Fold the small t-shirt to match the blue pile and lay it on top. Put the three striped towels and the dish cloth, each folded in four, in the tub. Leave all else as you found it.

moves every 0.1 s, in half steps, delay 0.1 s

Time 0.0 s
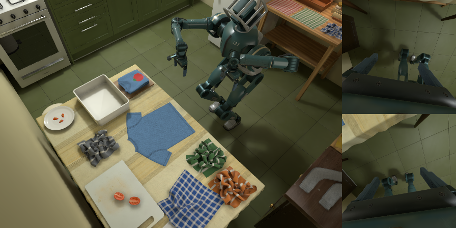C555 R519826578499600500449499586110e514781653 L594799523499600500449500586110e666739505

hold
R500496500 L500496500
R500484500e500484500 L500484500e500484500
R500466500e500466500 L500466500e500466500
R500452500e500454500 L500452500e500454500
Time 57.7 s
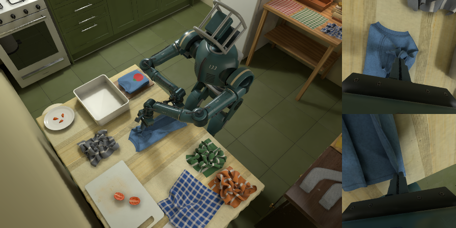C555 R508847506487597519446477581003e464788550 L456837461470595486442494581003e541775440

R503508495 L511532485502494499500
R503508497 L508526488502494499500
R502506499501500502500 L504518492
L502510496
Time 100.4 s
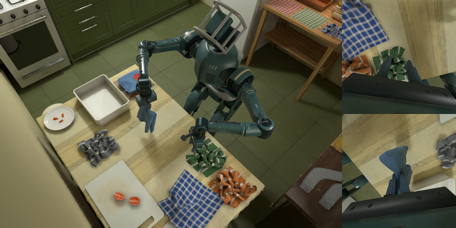C555 R467794467500600500411500454007e464745543 L530809415483599497480500598040e614755411

R491494539502532499500
R489494540502532499500
R489494540500532500500
R489492540500532500500
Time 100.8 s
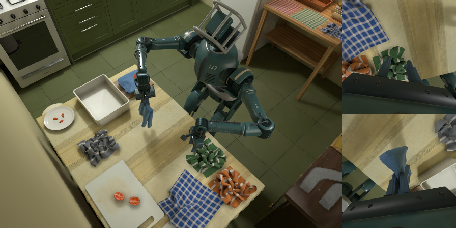C555 R465793475500600500403500476007e461744551 L530809415483599497480500598040e614755411

R489494540500534500500
R489494540502534499500e492488538
R489496540502532499500
R488494539500532500500
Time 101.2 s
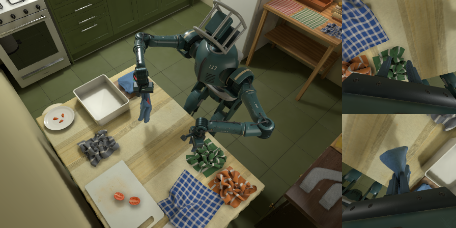C555 R463792484500600500400500500007e458743560 L530809415483599497480500598040e614755411

R488496539500534500500
R491496539500534500500
R491496539500532500500
R489494540501532502500
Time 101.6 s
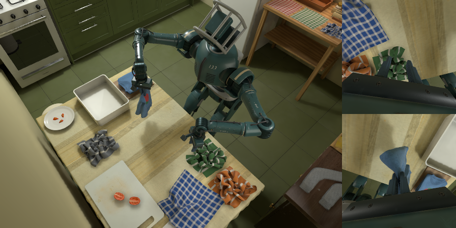C555 R460791493500600500404500527007e457742568 L530809415483599497480500598040e614755411

R491494539503532500500
R492496540502532499500
R490496542500534500500
R489496540500534500500
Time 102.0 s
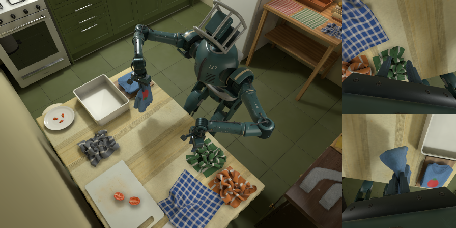C555 R459790502500600500413500549007e456742576 L530809415483599497480500598040e614755411

R489496537500532500500
R487498537500532500500e505492537
R487498537500532500500e505494537
R487496537500532500500
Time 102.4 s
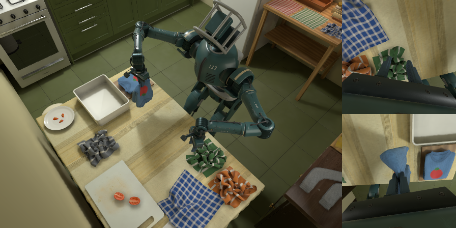C555 R457789509500600500425500566007e457742585 L530809415483599497480500598040e614755411

R484498537503534500497
R481500534503534500500
R482500531500532500500
R480498532500532500500
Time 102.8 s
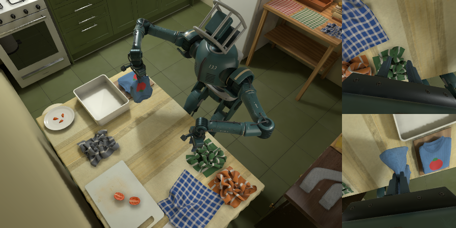C555 R453789518500600501446500584007e458742592 L530809415483599497480500598040e614754411

R478498534500532500500
R478500534500532500500
R480500532500534500500
R479500531501534502500
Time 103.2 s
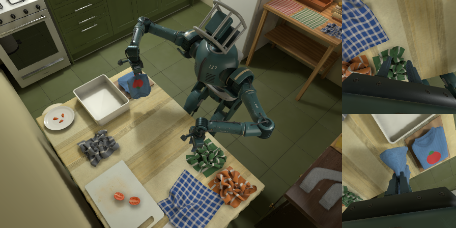C555 R448789525500600500467500594007e459744598 L530809415483599497480500598040e614754411

R479500531501532502500
R479500531500532500500
R478498534500534500500
R477498532500532500500e510498525
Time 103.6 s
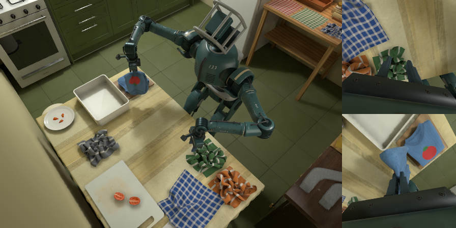C555 R444789532500600500491500600007e460745604 L530809415483599497480500598040e614754411

R477500532500532500500
R479500531500532500500
R478500534500534500500
R476500533501534502500
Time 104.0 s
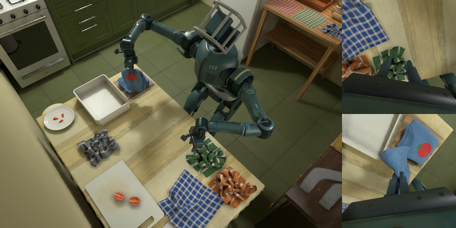C555 R439788538500600500515500599007e462746609 L530809415483599497480500598040e614755411

R476500533501534502500
R473500536500532500500
R469502538500532500500
R466504541500534500500
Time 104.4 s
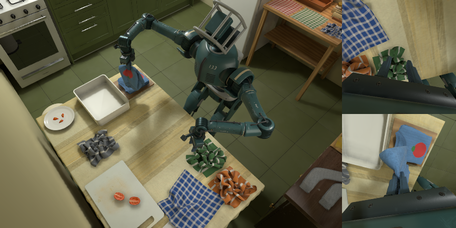C555 R434789546500600500538500592006e464748613 L530809415483599497480500598040e614755411

R465506542500534500500
R464506538500532500500
R464508532501532502500
R470510523501532502500
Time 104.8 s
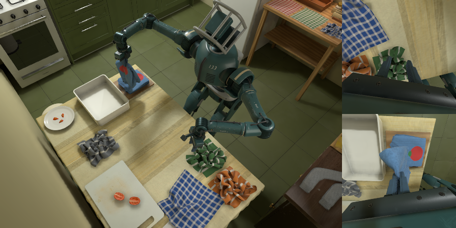C555 R427790555500600500560500580006e466750617 L530809415483599497480500598040e614755411

R473514515500530500500
R476520502500524500500
R481526493500514500500
R487526490e496498493
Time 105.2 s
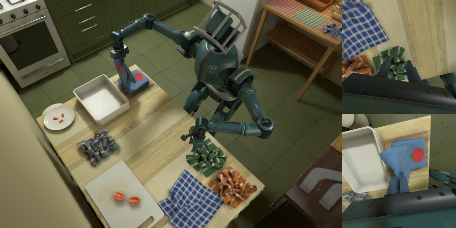C555 R420793558500600500575500566006e465751617 L530809415483599497480500598040e614755411

R491520492e496496493
R495510494
hold
R500500500
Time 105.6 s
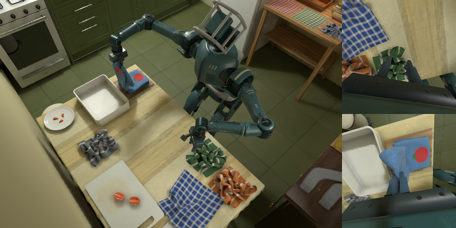C555 R418797556500600500577500564006e464750615 L530809415483599497480500598040e614755411

hold
hold
R500500500500502500500
hold
hold
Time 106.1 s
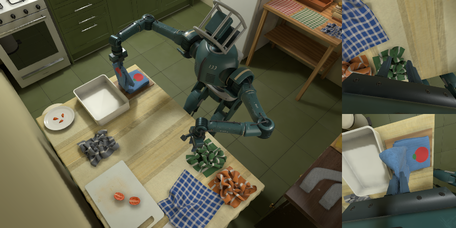C555 R418797556500600500577500564006e464751615 L530809415483599497480500598040e614755411

hold
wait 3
R492504494
R484510487
R483520486498500501500
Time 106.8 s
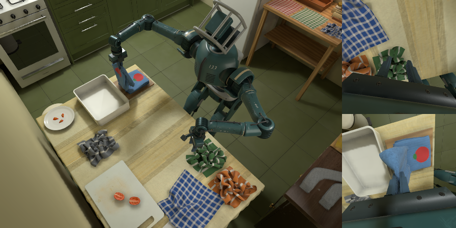C555 R418798556500600500577500564006e464751614 L530809415483599497480500598040e614755411

R487532487497500503500
R495538494495500507500
R501542502494500508500
R510536509492502509500
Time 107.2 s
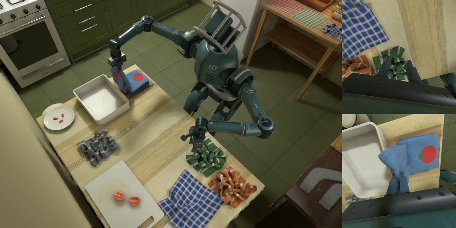C555 R415805553497600498577504564006e463752613 L530809415483599497480500598040e614755411

R518532516492502509500
R525524521491500510500
R528522524492500509500
R528520524492500509500
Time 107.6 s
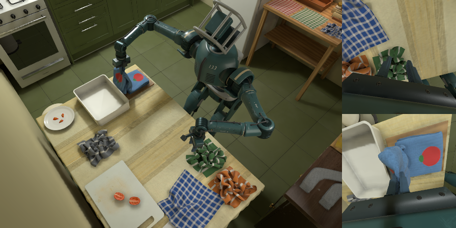C555 R419811557490599492576513563006e468756621 L530809415483599497480500598040e614755411

R528522521492500509500
R529520523492500509500
R528520524492500509500
R528520524492502509500
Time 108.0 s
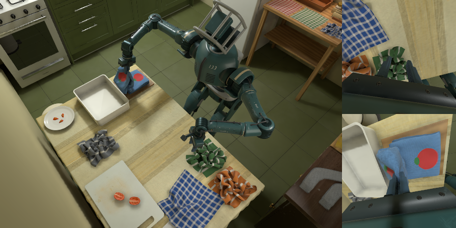C555 R425816562483598486575522563006e475760631 L530809415483599497480500598040e614755411

R528520524492502509500
R526520522492500509500
R526522522492500509500
R526524522492500509500
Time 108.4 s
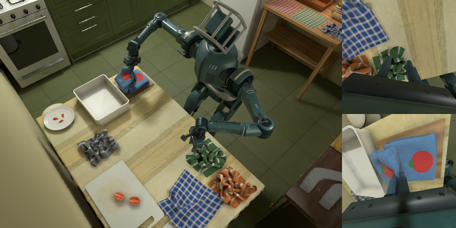C555 R431820567476595481573531561006e484763639 L530809415483599497480500598040e614755411

R526524522492500509500e551522530
R525524521492500509500e550520529
R524524519491500510500e553518526
R524526522492500509500e552510525
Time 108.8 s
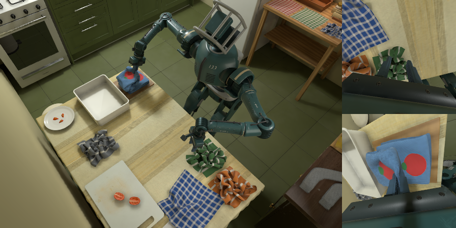C555 R436825571471592476571538559006e495767646 L530809415483599497480500598040e614755411

R522526521491500510500e551508520
R522528521491500510500e551508517
R523528518491500510500e554510518
R520526517492500509500
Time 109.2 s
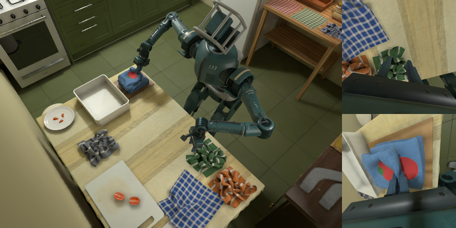C555 R441831576463588469567548556006e506769650 L530809415483599497480500598040e614755411

R516522513494500508500
R513516510494500505500
R509510508495500504500
R504506505
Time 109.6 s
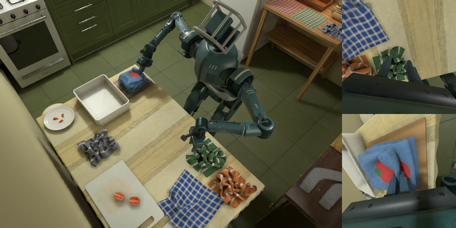C555 R445835578459584465565554554006e514770653 L530809415483599497480500598040e614754411

R501502502
hold
hold
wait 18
R503502503
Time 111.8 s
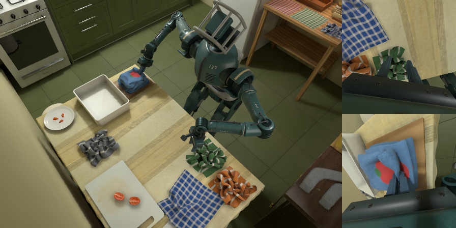C555 R445836579458584465565555553006e516770653 L530809415483599497480500598040e614754411

R505502503
R507502505
R508502506
R507500505
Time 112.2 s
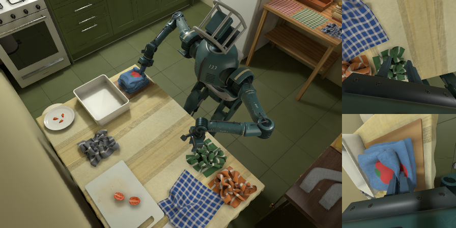C555 R446836579458584465564555553006e517770653 L530809415483599497480500598040e614754411

R504500505
R503502503
hold
hold
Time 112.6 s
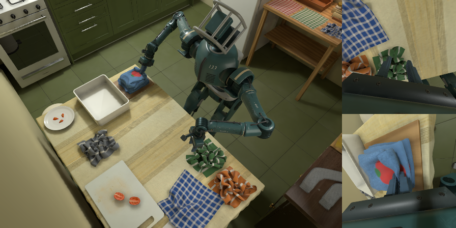C555 R447836580458584465564555553006e518770654 L530809415483599497480500598040e614754411

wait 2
R500498500500500500540
R500496500500500500540
R500494500500500500540
R500494500500500500532
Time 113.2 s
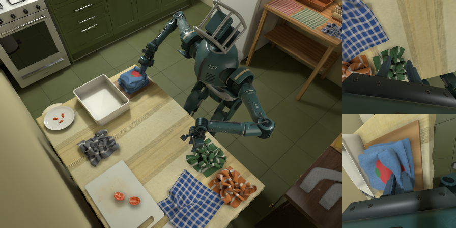C555 R447836580458584465564555553022e518770654 L530809415483599497480500598040e614754411

R500496500
R500496500
R503492503
R507486505
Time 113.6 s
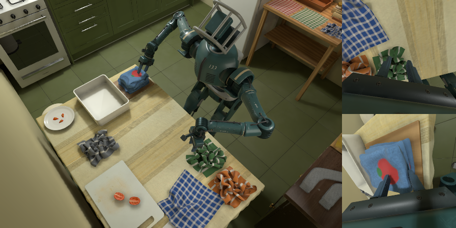C555 R447835580458584465565555553050e519770654 L530809415483599497480500598040e614754411

R509478508
R513474510e528502503
R516470513e534502503
R516470513
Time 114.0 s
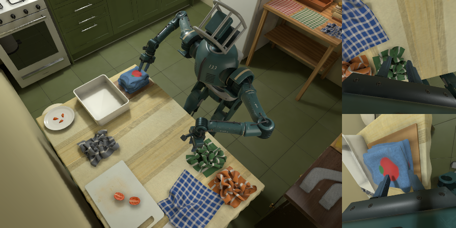C555 R450830582458584465565555553050e523769654 L530809415483599497480500598040e614754411

R510480509
hold
hold
hold
R504482499506500495500
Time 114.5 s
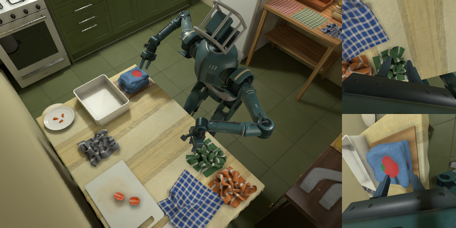C555 R451826584458584465564555553050e528769655 L530809415483599497480500598040e614755411

R510462499511500488500
R513446500516500482500
R514440498518498477500e452492496
R515442496519492479500
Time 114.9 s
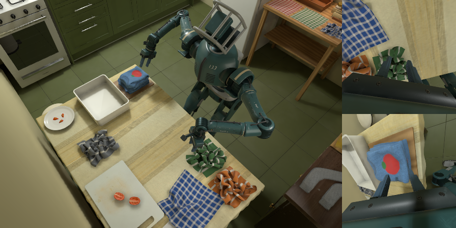C555 R453819584465589471568546557050e524766655 L530809415483599497480500598040e614755411

R511448494518486485500
R508454491515482487500
R505456488515476490500
R503458485514474491500
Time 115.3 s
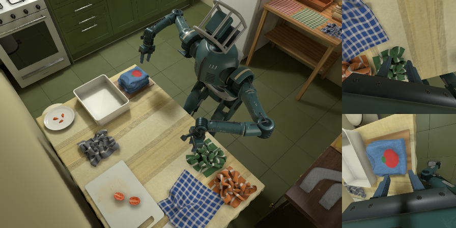C555 R455808582478596480568529568050e512765653 L530809415483599497480500598040e614754411

R499460483514474491500
R496464483515474490500
R493466480515474490500
R491470476512474490500
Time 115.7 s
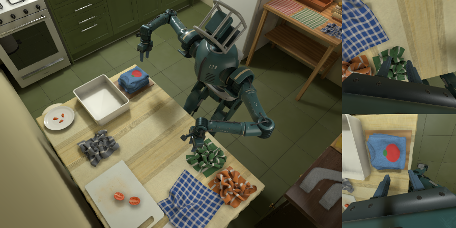C555 R456799579488599488555517582050e500762648 L530809415483599497480500598040e614754411

R490476475512476490500
R489482478512478493500
R489488481511482494500
R490492485509486495500
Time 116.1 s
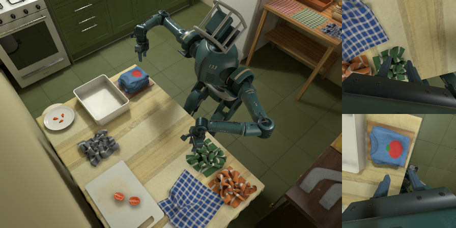C555 R454794574496600495541506591050e487760641 L530809415483599497480500598040e614754411

R493496488505490496500
R496498493503494497500
hold
hold
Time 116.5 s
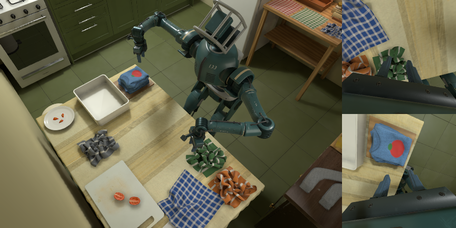C555 R452792571500600500533500595050e481759637 L530809415483599497480500598040e614754411

hold
R507502481497492503494 L503500495500506500504
R517502458495482504500 L508500488500512500500
R526504434495474507500 L513500481502516499500
